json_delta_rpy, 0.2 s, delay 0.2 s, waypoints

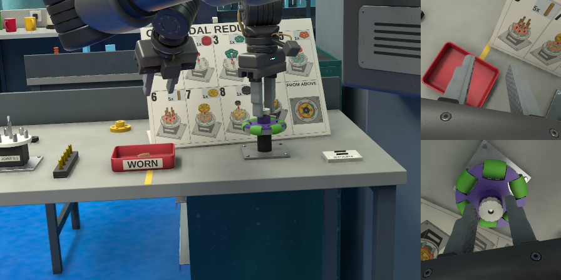R 606 -93 946, 0 0 -100, -28 96 0, 33. L 697 103 1008, 64 -16 -75, -25 -97 0, 38. Base. Camera -414 754 1236, 79 -55 -26, -58 -81 -4

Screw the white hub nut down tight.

{"right": {"position": {"x": -0.6, "y": 0.3, "z": 1.4}, "rotation": {"roll": 0.1, "pitch": 0.0, "yaw": 53.9}}, "left": {"position": {"x": 0.1, "y": 0.1, "z": 0.5}, "rotation": {"roll": 0.1, "pitch": 0.0, "yaw": -0.1}}}
